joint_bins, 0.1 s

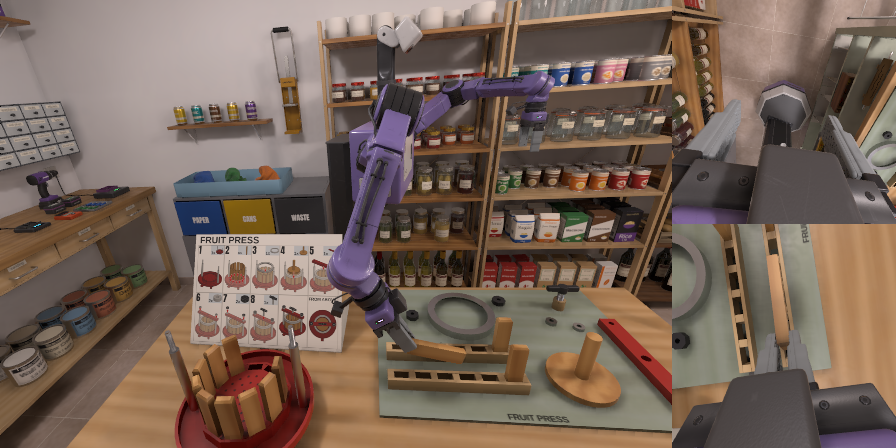R joints 149 44 -75 100 85 -69 -126, 226 -655 136, 51 13 -85, 25 -97 1, 13. L joints 130 38 60 85 -24 -110 87, 544 215 368, 0 0 -100, 22 -98 0, 94. Torso joints 837. Base. Camera 291 -1161 625, -34 85 -40, 94 34 -7

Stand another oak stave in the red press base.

121 121 122 130 124 126 131 0 128 128 128 128 128 128 128 255 128 128 128 128
